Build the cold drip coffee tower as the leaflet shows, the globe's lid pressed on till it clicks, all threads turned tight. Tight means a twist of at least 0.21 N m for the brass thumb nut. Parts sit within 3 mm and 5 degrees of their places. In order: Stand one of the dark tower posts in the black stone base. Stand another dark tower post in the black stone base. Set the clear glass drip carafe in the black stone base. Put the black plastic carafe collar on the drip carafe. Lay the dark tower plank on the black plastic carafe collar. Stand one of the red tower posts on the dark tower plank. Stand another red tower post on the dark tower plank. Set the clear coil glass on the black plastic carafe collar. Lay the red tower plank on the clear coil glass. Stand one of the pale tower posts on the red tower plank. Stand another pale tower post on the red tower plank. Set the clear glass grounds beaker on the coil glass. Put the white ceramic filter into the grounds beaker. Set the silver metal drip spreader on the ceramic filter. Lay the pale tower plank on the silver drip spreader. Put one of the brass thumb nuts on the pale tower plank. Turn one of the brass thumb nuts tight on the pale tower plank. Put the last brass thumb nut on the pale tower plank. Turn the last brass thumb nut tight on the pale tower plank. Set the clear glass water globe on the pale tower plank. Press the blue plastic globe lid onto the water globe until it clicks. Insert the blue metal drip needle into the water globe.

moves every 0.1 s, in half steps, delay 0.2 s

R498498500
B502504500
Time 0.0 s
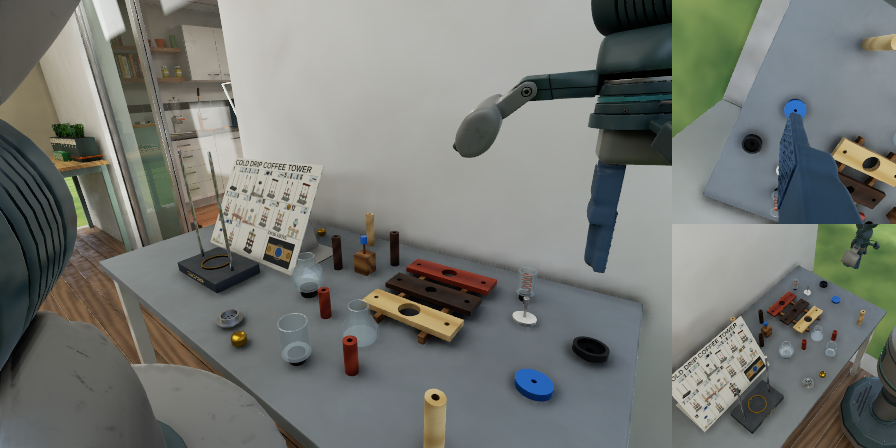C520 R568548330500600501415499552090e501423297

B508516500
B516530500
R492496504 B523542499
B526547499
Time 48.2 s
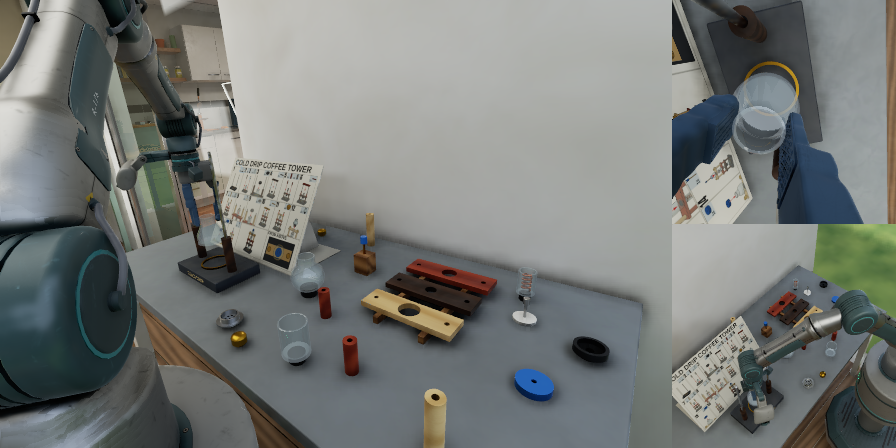C520 R405572458499600499405499468039e423464373

R500522496
hold
hold
hold
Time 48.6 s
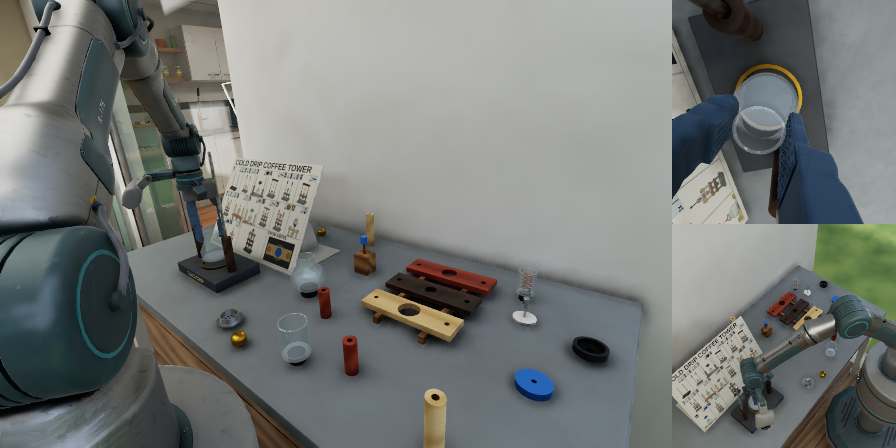C520 R405582458499600500405499468039e422468377

R502496498
hold
R502496498
R504494498
hold
R502496496
hold
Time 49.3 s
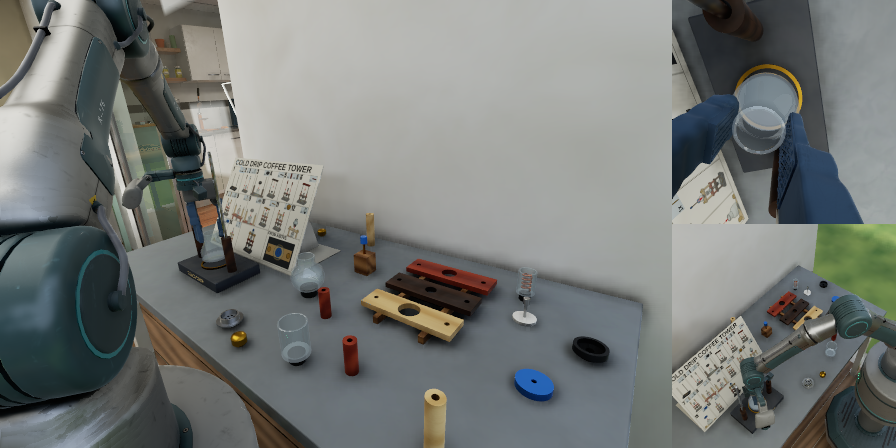C520 R406581458499600500405499468039e423468377

hold
R500498498
R500502496498500502500
R500506496
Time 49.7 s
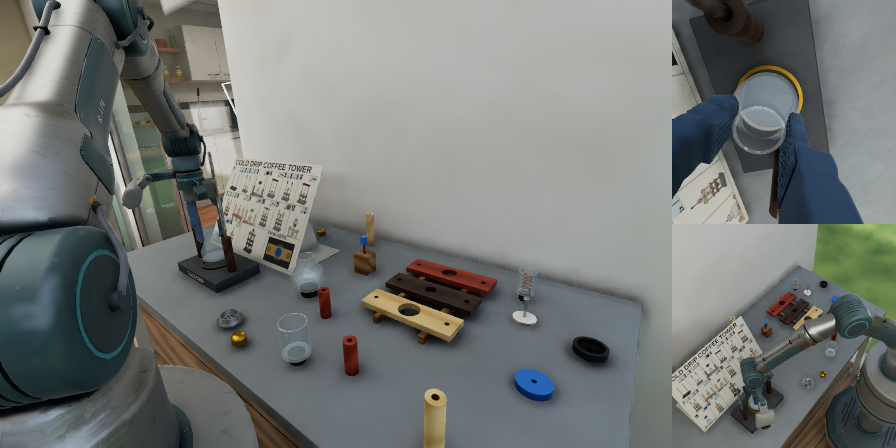C520 R406581458499600500405499468039e423468377

R500508496
R500508496
R500508496
R500508498
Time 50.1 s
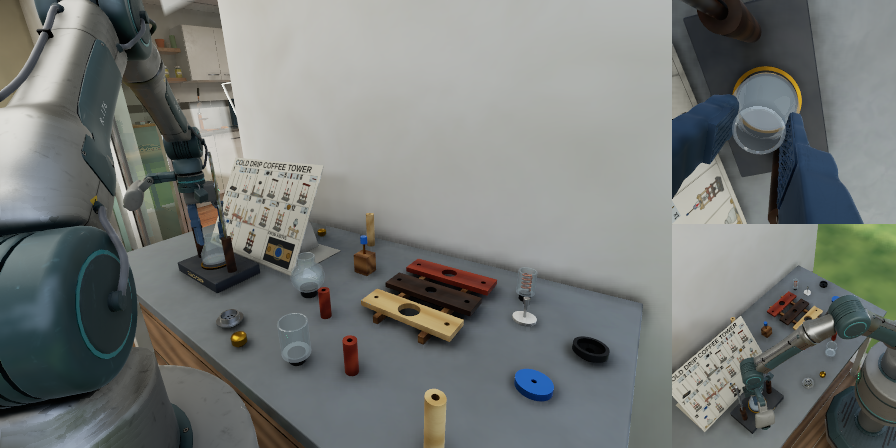C520 R405583457498600499405498468039e423469378

R500508498
R500506498
R502506498
R502506498
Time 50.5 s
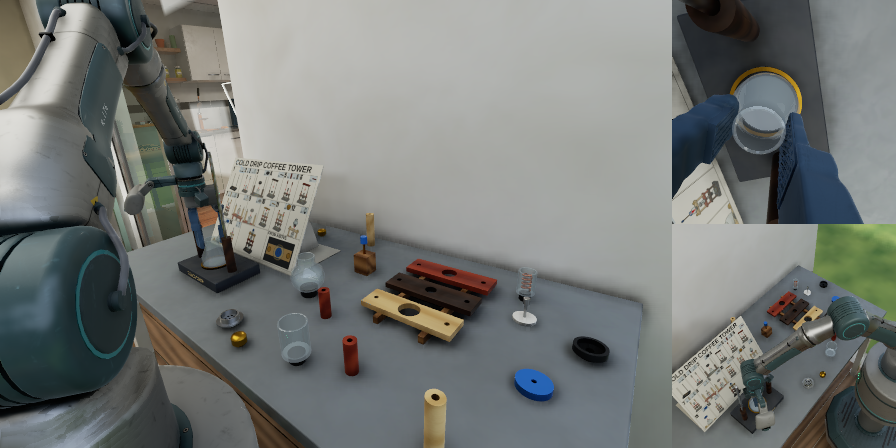C520 R405586457498600499405498468039e422470378

R500496498
hold
hold
hold
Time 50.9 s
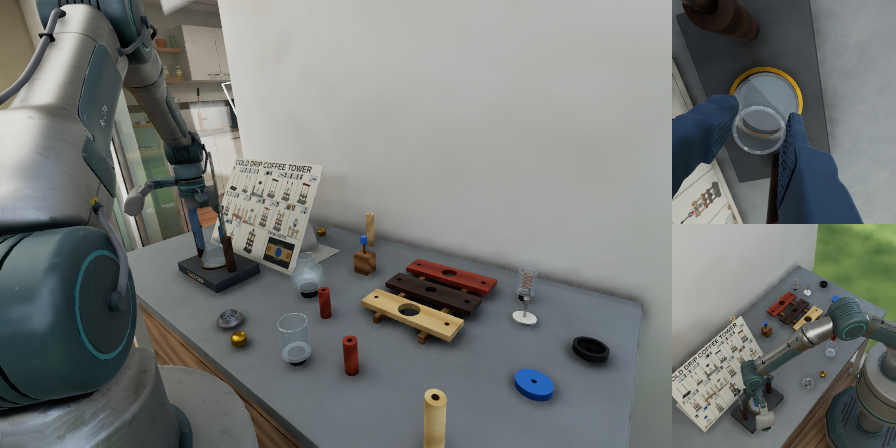C520 R405586457499600499405498468039e422470379

R502496496
hold
R502496498500500500510
R502498498
R500498498500500500504
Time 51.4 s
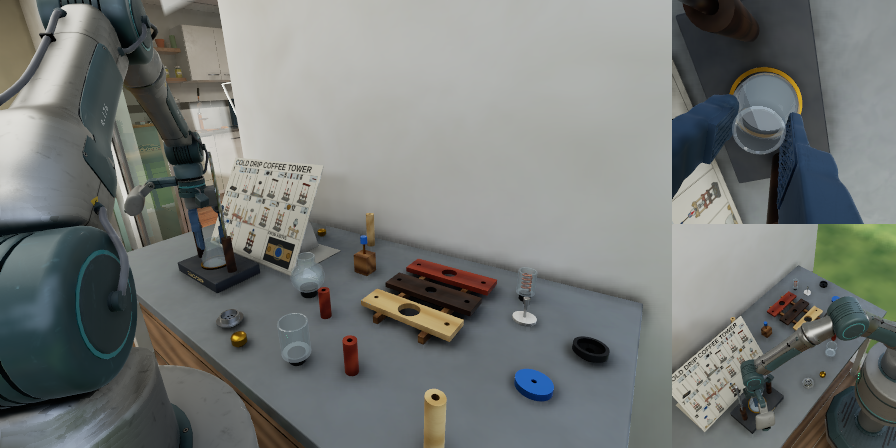C520 R405586457498600499405498468039e422470379

hold
hold
R500496496
R500496496500500500509
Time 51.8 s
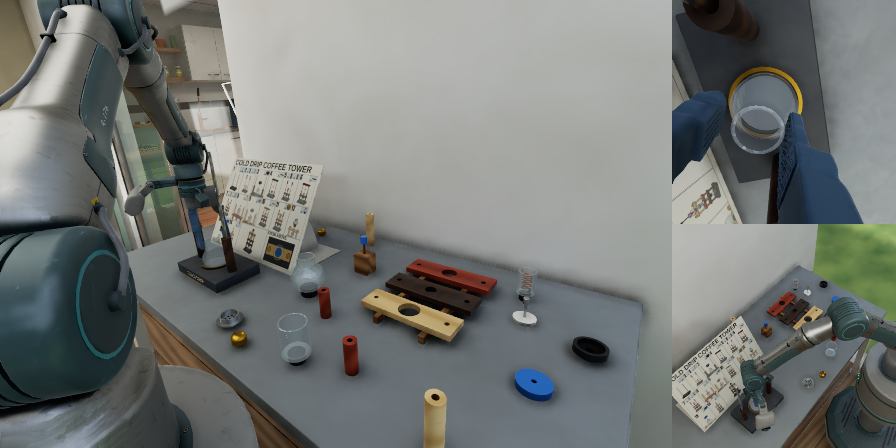C520 R405586457498600499405498468044e422470379

hold
hold
hold
hold
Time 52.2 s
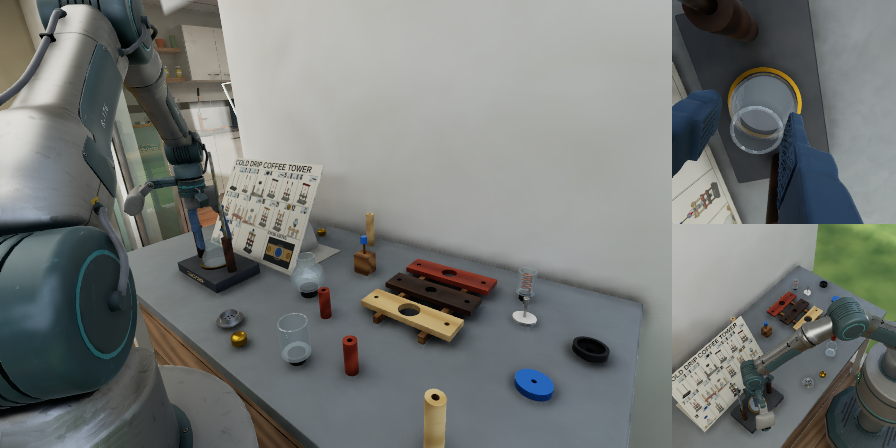C520 R405586457499600499405498468052e422470379

hold
R498478496
R498456496
R498426498
R500410498
R500398498
R500396496
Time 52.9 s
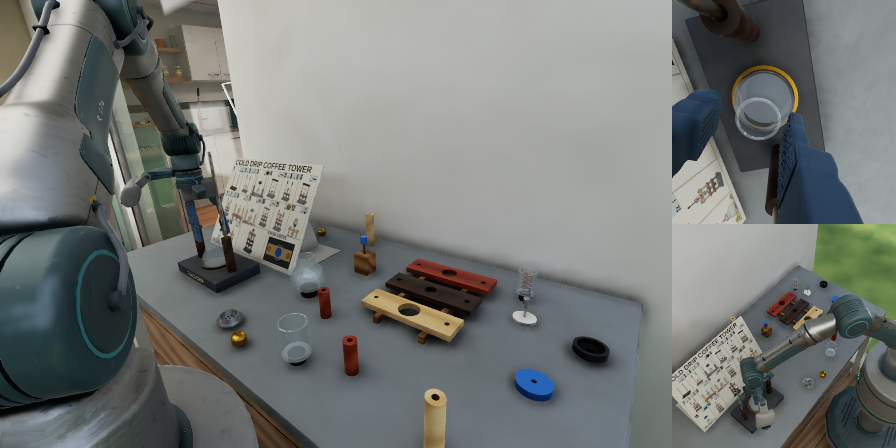C520 R405579457498600499405498468052e423467376

R500394498
R500394498
R500392498
R500390498
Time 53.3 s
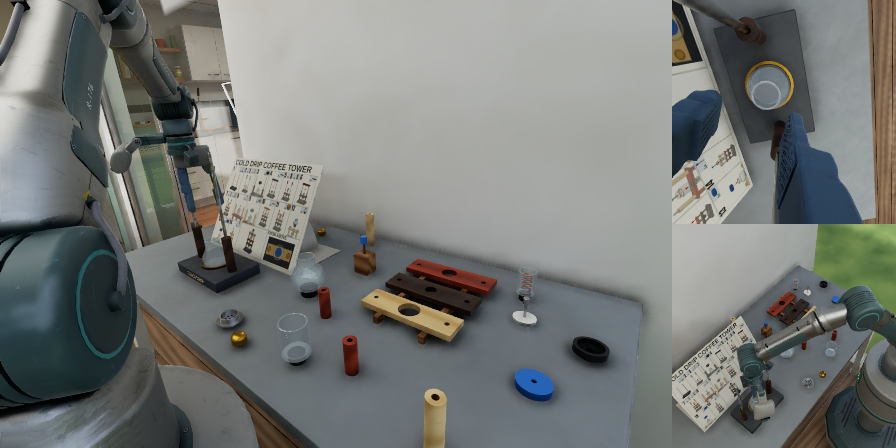C520 R405558457498600499405498468052e424460369

R500386498
R504386496
R514386491500502500500
R525392485
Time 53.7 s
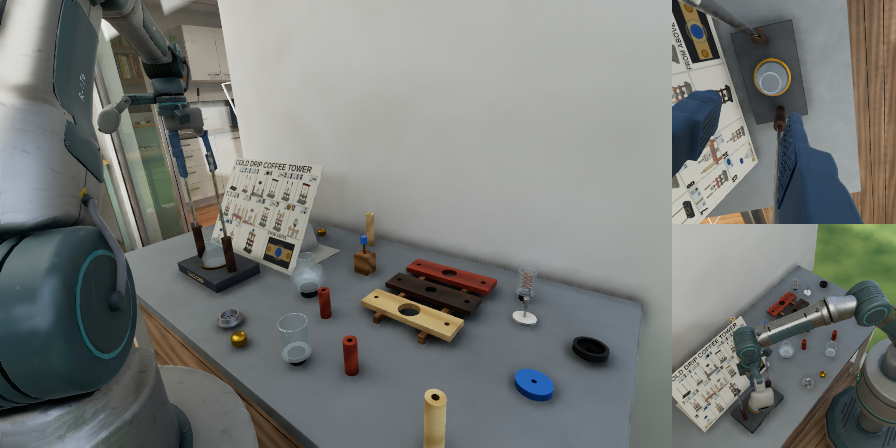C520 R404535457498600499405498467052e425456365

R545412476
R564438465
R584472454
R593502447500500500503
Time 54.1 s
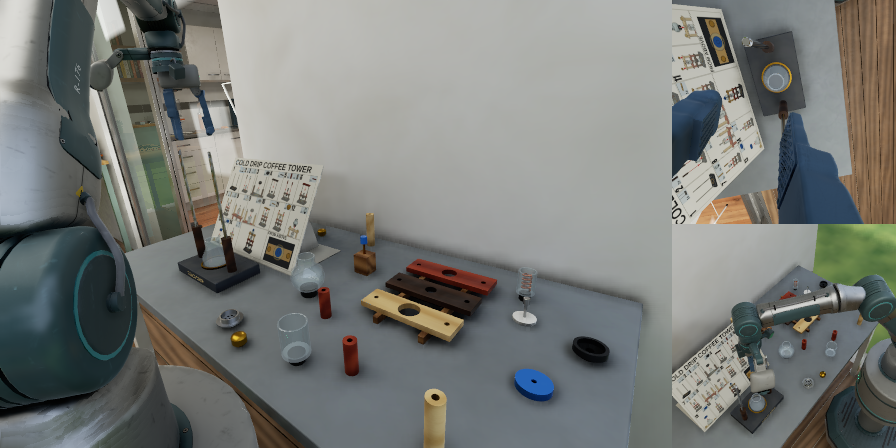C520 R409514454498600499405498468052e427453361

R595526445
R593538447500500498500
R593542449
R593544449
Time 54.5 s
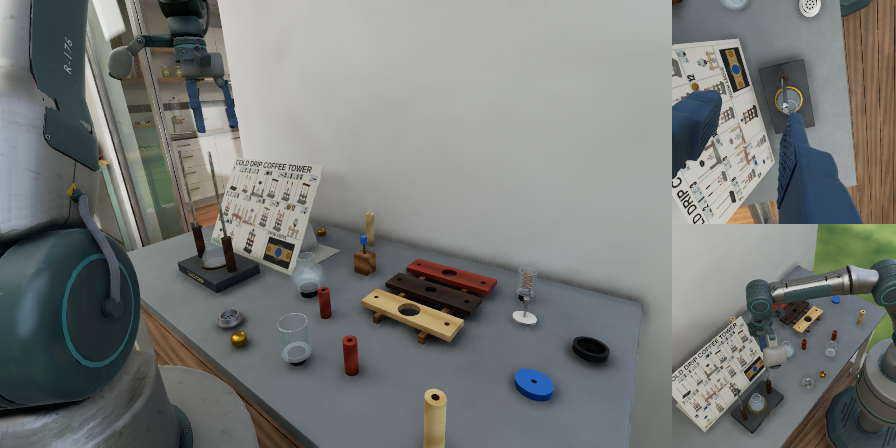C520 R427513445497600499405497468053e435445350

R593544447
R591544447
R591544449
R591544449
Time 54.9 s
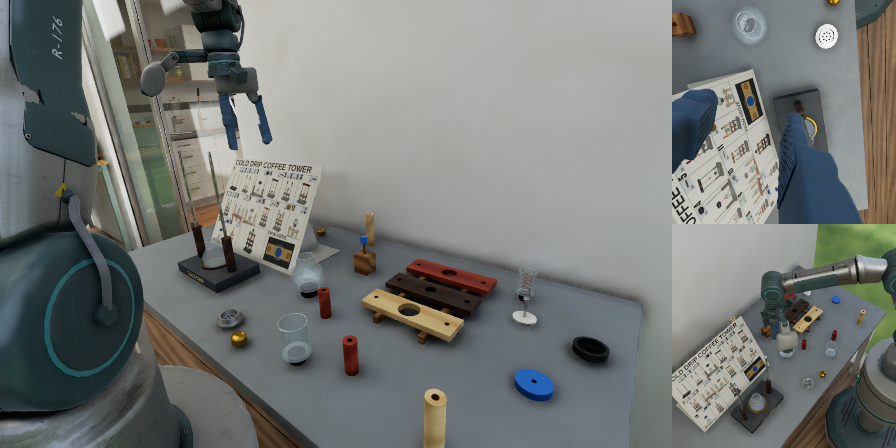C520 R447523435498600499405498468055e441441342

R591544449
R591542447500500498503
R591544449500498498503
R591544449
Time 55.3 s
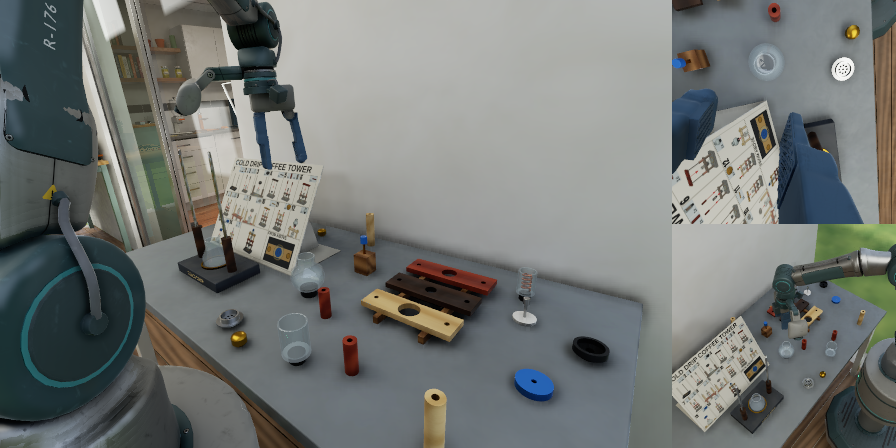C520 R466532425498600500405498468055e446439336

R591544449
R591544449
R589544449
R590544451
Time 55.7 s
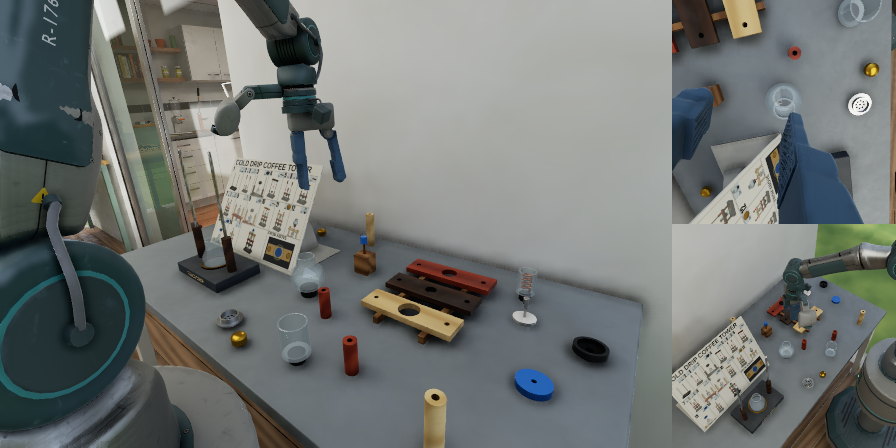C520 R485542415498600500406498467058e452439334

R590544451
R592544451
R591544449
R589544449498500498503
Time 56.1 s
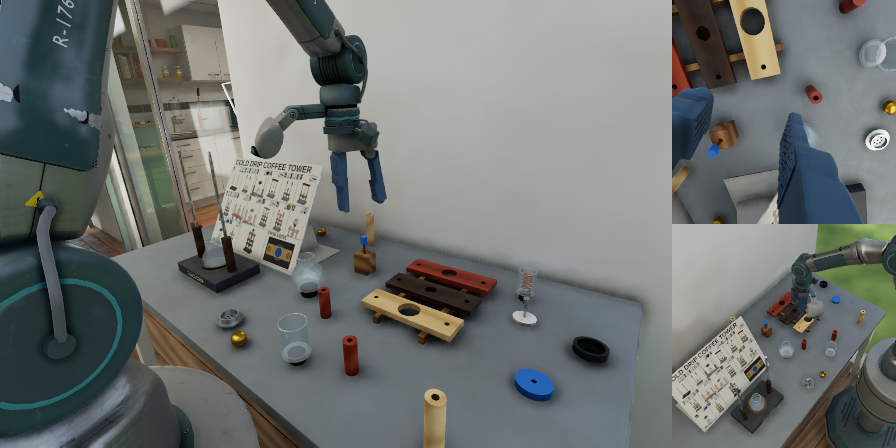C520 R504552405498600500405499467058e460441335

R590546451
R590546451
R592544453
R590542451
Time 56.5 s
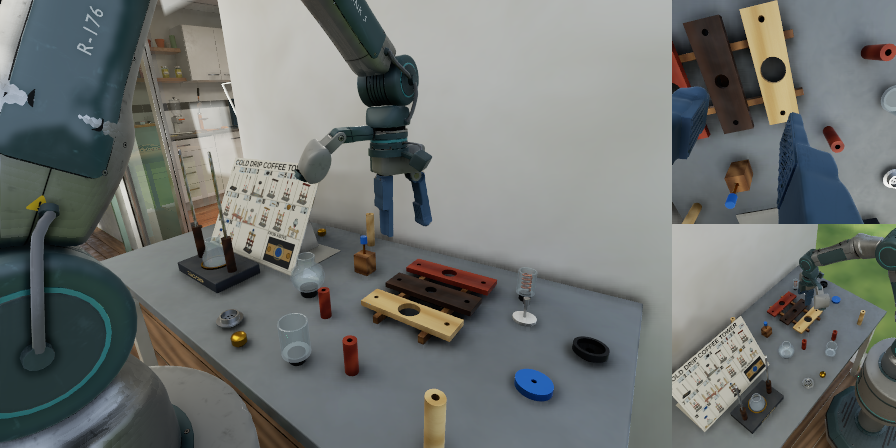C520 R523562395498600499406498467061e470444336

R590544453
R590544453
R590544451
R590544451
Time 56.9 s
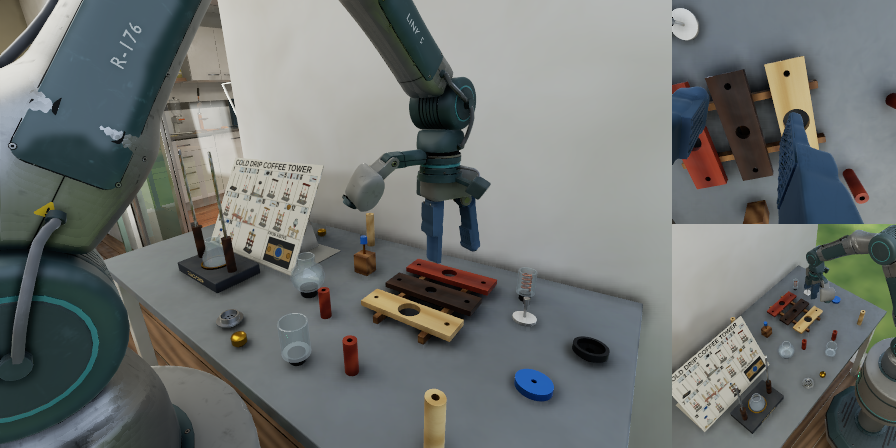C520 R542571385499600500406499467061e483450337

R590544453
R590544453502502498503
R590544453
R590544453
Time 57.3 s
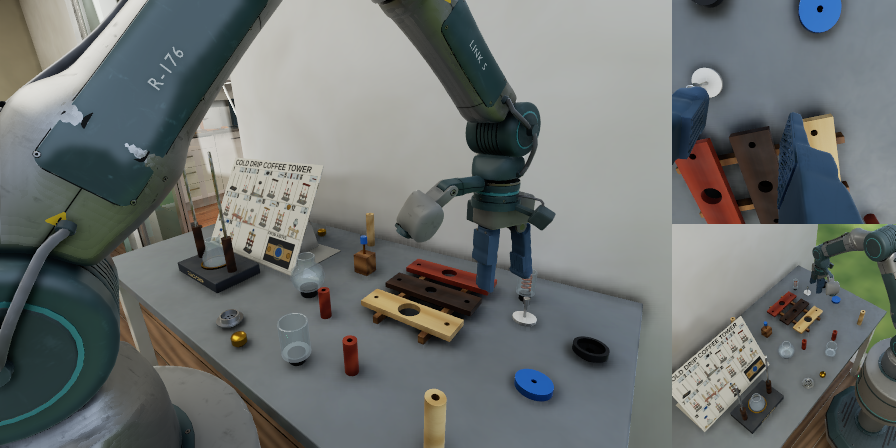C520 R561581375499600500406498467061e497459336

R586542455
R580538458
R562528467
R541518478
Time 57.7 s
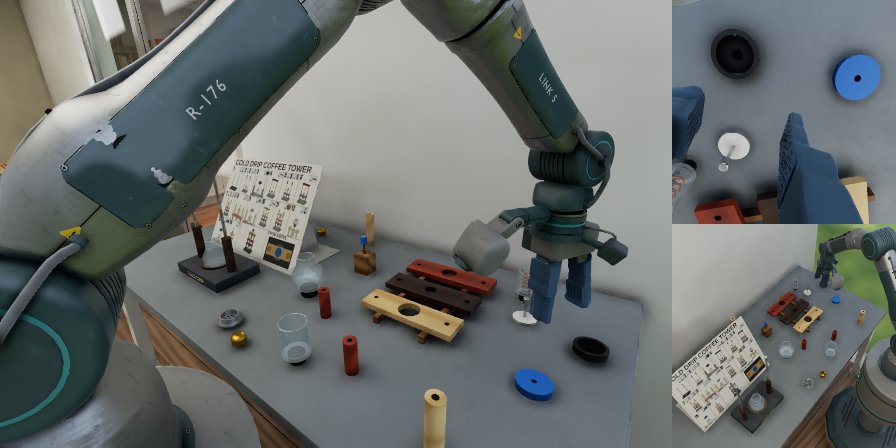C520 R580591365499600501405499468064e510470333

R519508489
hold
hold
hold
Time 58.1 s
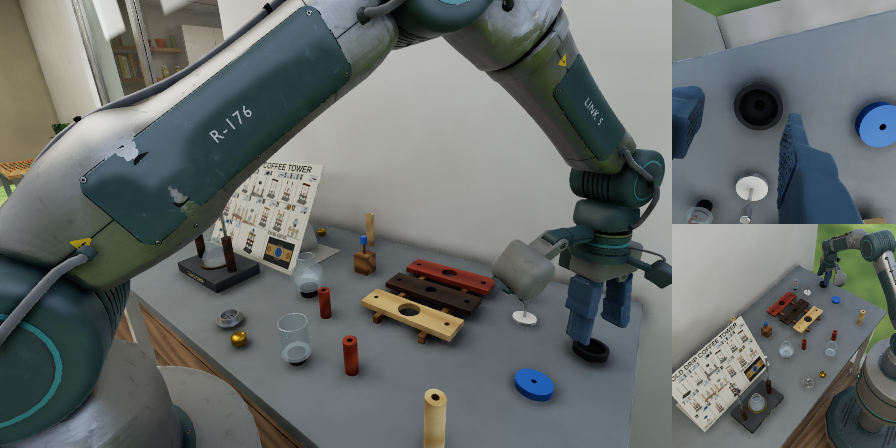C520 R590596360499600500405499468064e517477331

hold
hold
R494496502
hold
hold
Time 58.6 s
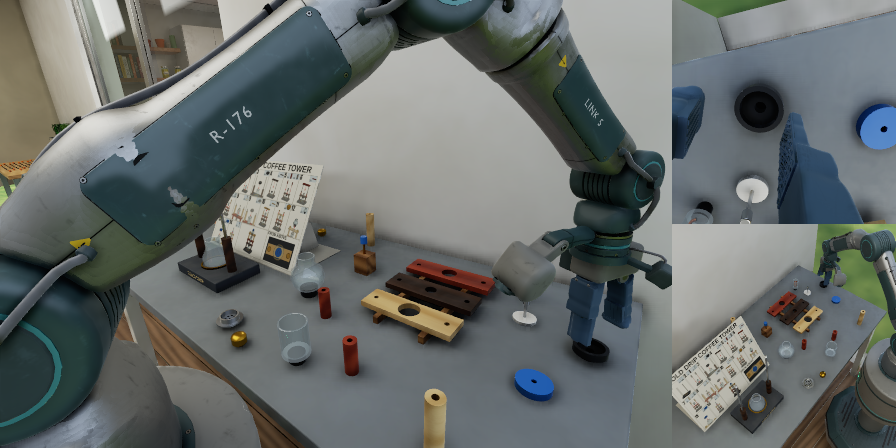C520 R590596360499600500405500468064e517477331

hold
R498512496
R498526496
R498538496
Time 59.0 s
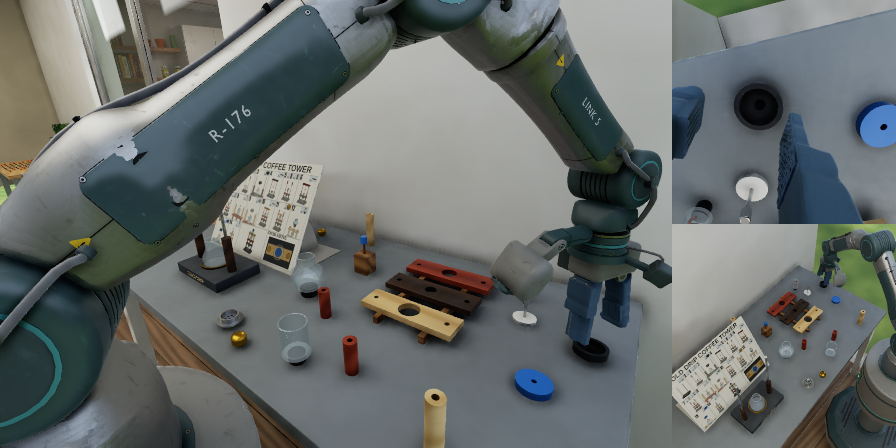C520 R590596360500600500405500468064e517477331

R498536498
R498530500
R500520500
hold
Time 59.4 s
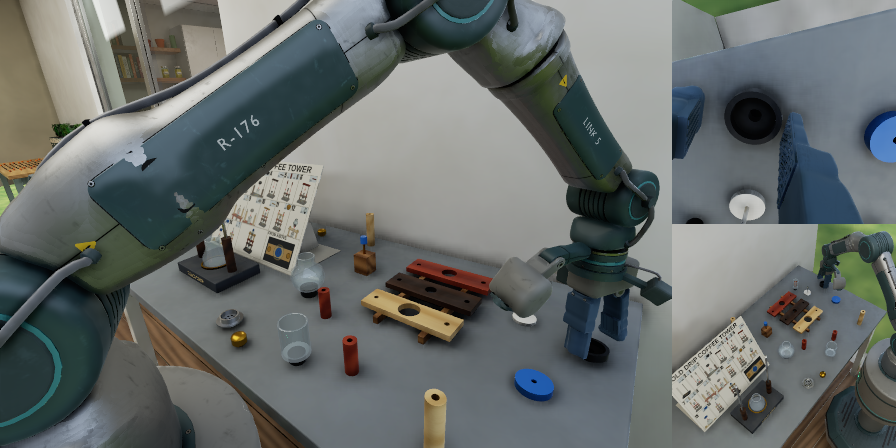C520 R590603360499600500405499468064e519480332

hold
hold
R498496500500500498478
hold
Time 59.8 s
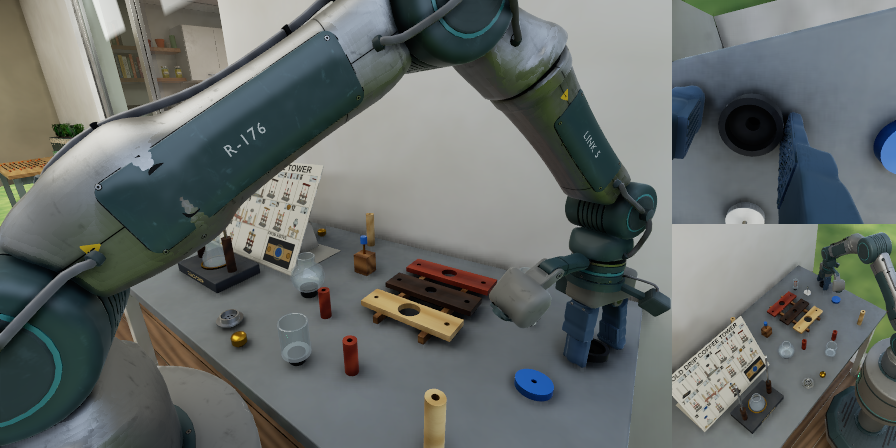C520 R590606360499600500405500468064e520482332

hold
hold
hold
hold
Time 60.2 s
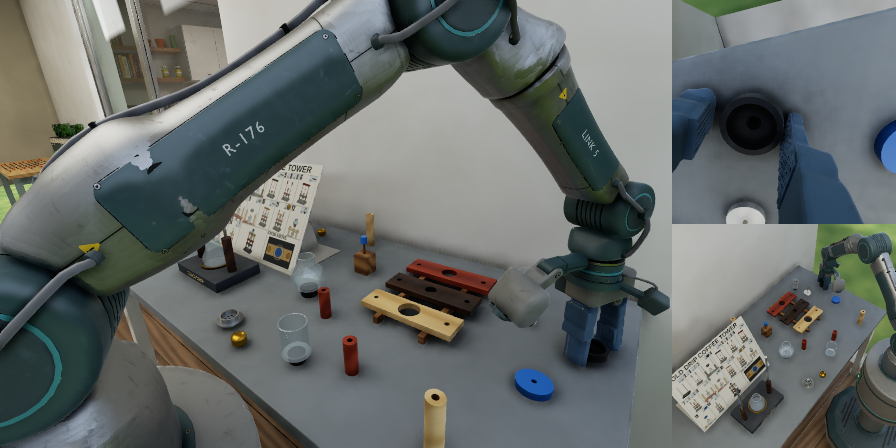C520 R590606360500600500405500468047e520482332

R498498500500500500493
hold
R498492500
R498480498
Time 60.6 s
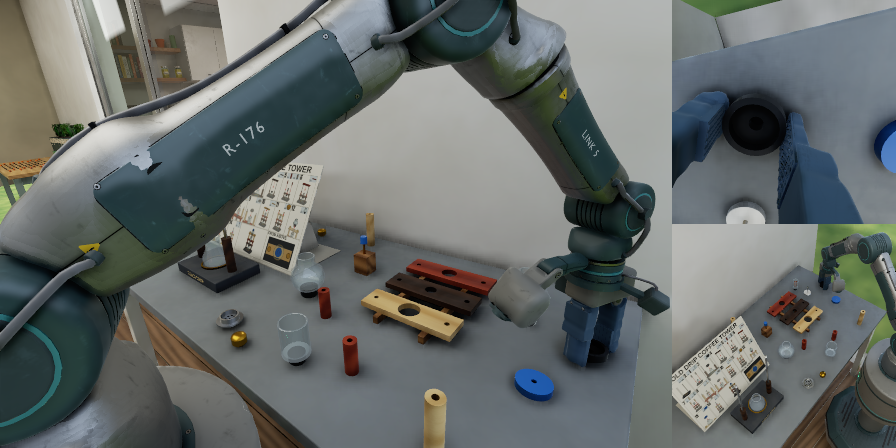C520 R590606360500600500405500468047e520482332

R498464498
R498452498
R498452500
R498460500
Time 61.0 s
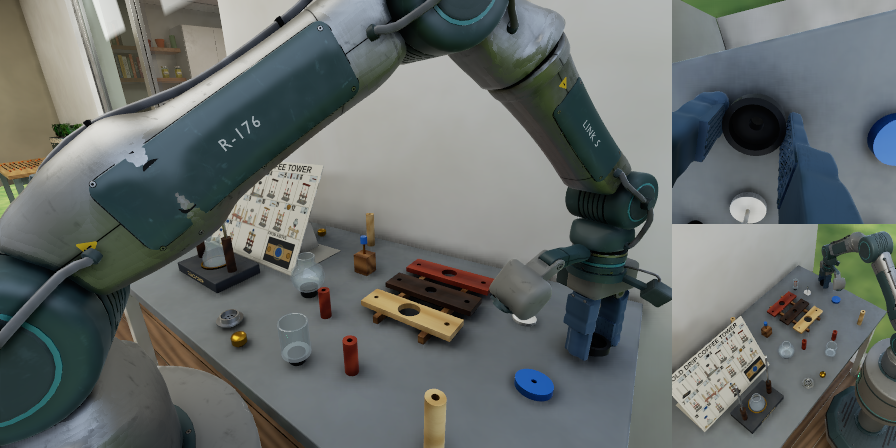C520 R590602360500600500405500468047e519480332

R498474500
hold
hold
hold
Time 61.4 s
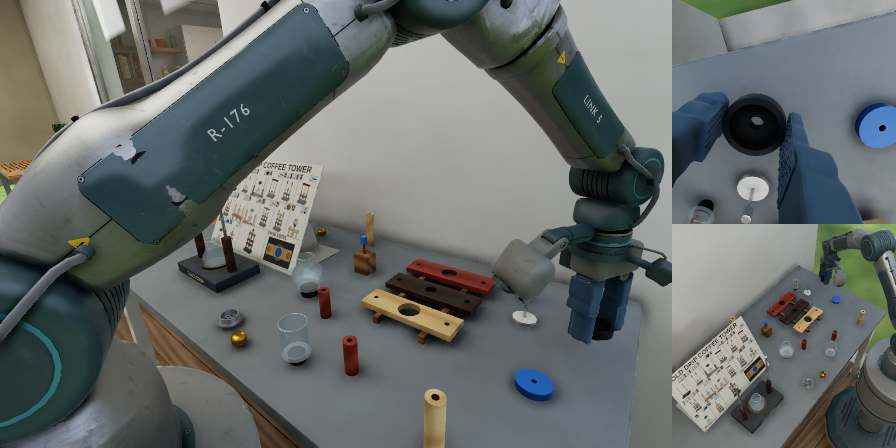C520 R590595360500600500405500468047e516476331

hold
R480488507
R461478518
R438466531
R420458540
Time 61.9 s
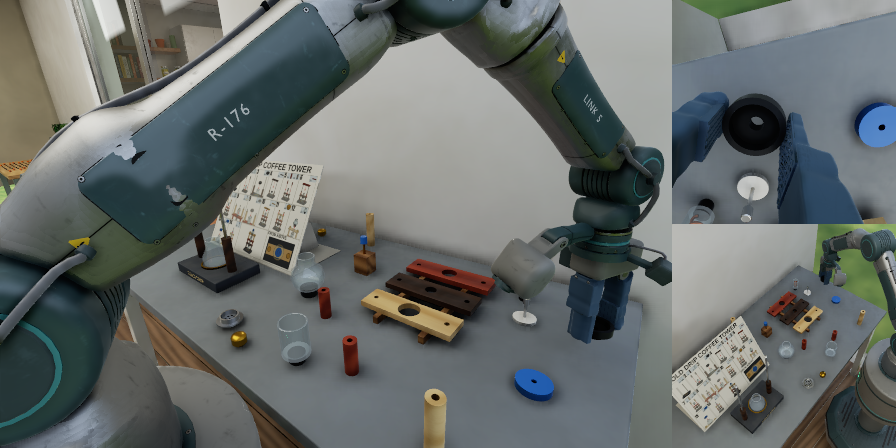C520 R589595360500600500405500468047e516475331

R408452545
R404448547
R404448547
R404450549
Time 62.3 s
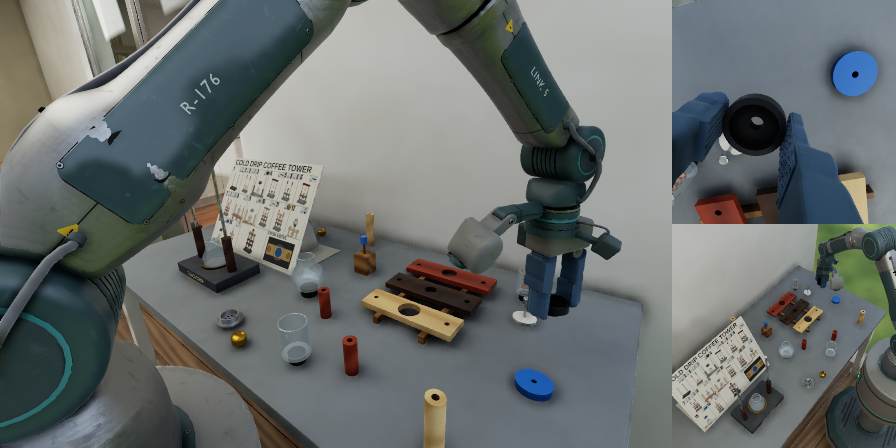C520 R574587368501600500405501468047e505465334

R404450549
R404450549
R404450549
R404450549
